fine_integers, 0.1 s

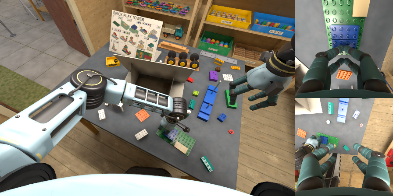R 362 -290 1132, -1 -1 -100, -25 -97 1, 44, tips 19 -30 131, 19 30 131, -19 30 131, -19 -30 131. L 361 -76 849, 5 7 -100, -85 52 -1, 0, tips 18 6 131, 19 -6 131, -19 -5 131, -19 7 131. Base. Head 4 56. Camera 123 3 1466, 56 4 -83, 7 -100 0
36198,-29008,113197,31106,-3948,-117,4371,1895,-3002,13060,1857,2989,13091,-1857,2984,13093,-1857,-2978,13067,36128,-7564,84926,-14911,26705,603,0,1847,576,13144,1857,-614,13147,-1857,-539,13125,-1857,716,13123,0,0,0,719,9781

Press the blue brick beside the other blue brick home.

36277,-29000,113144,31102,-3949,-126,4364,1895,-3020,13063,1857,2972,13098,-1857,3013,13098,-1857,-3010,13071,36080,-7443,83587,-14909,26701,630,0,1847,-1324,12044,1857,2186,11447,-1857,2161,11425,-1857,-1884,11523,-3,-2,-3,720,9781
